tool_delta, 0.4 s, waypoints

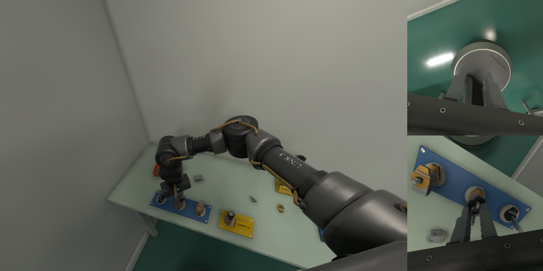R -111 653 318, 0 100 0, -90 0 -43, 16. L -283 729 0, 0 100 0, 74 0 67, 30. Base. Camera 748, 0 67 74, 100 0 0

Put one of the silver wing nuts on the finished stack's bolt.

R500500501500500499531 B500500500
